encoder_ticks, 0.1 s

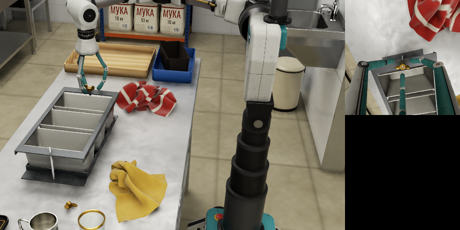R joints 98 24 -100 68 -82 85 87, 632 -65 124, 0 0 -100, -71 70 0, 51, tips 0 -32 199, 27 16 200, -28 16 199. Torso joints 369. Base. Camera 173 1416 926, 8 -85 -51, -99 -11 3
3165,2321,907,2820,1118,3015,3043,51,0,-32,199,27,16,200,-28,16,199,369,0,0,2048

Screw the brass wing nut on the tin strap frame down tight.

3172,2320,909,2839,1120,3020,3063,52,0,-32,199,28,16,200,-28,16,200,369,0,0,2048
